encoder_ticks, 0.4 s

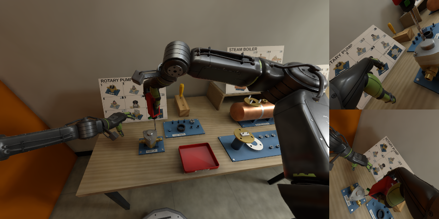R joints 108 30 -85 106 79 -74 51, 475 -13 286, 2 1 -100, 87 50 3, 35, tips 16 22 124, 22 72 126, 4 72 126, -13 64 121, -28 87 110. L joints 92 53 -112 110 29 -25 66, 541 140 90, 29 -19 -94, -79 51 -35, 92, tips 15 7 124, 24 -101 125, 7 -101 125, -10 -40 66, -22 -39 59. Torso joints 362. Base. Head -8 40. Camera 104 -11 561, 76 -11 -65, -14 -99 0
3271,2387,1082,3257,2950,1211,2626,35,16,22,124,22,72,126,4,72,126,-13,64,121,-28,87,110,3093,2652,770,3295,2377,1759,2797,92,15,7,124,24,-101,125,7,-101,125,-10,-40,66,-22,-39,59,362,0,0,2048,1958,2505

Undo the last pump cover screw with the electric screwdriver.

3299,2377,1086,3235,2961,1161,2677,20,20,60,109,21,48,118,4,58,121,-13,64,121,-27,89,109,3093,2654,770,3298,2376,1757,2798,92,15,7,124,24,-101,125,7,-101,125,-10,-40,66,-21,-40,59,362,0,0,2048,1958,2505
